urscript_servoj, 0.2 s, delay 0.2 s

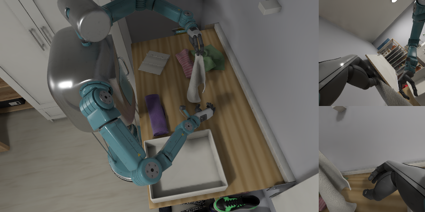R joints 39 55 -69 104 -8 -13 133, 493 -142 951, 19 83 -53, 98 -19 5, 30, tips 15 24 125, 21 69 125, 4 70 125. L joints 87 42 -99 83 7 42 76, 515 44 1142, 5 -76 -64, -11 64 -76, 0, tips 13 -38 125, 22 -48 125, 4 -48 125. Torso joints 389. Base. Camera 252 -715 1915, 2 55 -84, 98 -19 -11
servoj([0.6748, 0.9615, -1.2028, 1.8183, -0.1348, -0.2229, 2.3229]) # right
rq_move(175) # right
set_thumb([0.015, 0.024, 0.125]) # right
set_index([0.021, 0.069, 0.125]) # right
set_middle([0.004, 0.070, 0.125]) # right
servoj([1.5235, 0.7290, -1.7228, 1.4472, 0.1215, 0.7402, 1.3279]) # left
rq_move(255) # left
set_thumb([0.013, -0.038, 0.125]) # left
set_index([0.022, -0.048, 0.125]) # left
set_middle([0.004, -0.048, 0.125]) # left
set_torso([0.389])
set_base([0.000, 0.000, 0.0000])

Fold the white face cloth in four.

servoj([0.7495, 0.9392, -1.2679, 1.7685, -0.0937, -0.1776, 2.3004]) # right
set_middle([0.005, 0.070, 0.125]) # right
servoj([1.5332, 0.6869, -1.7352, 1.3587, 0.1036, 0.8641, 1.3478]) # left
rq_move(254) # left
set_thumb([0.018, -0.064, 0.113]) # left
set_index([0.019, -0.033, 0.117]) # left
set_middle([0.005, -0.041, 0.121]) # left
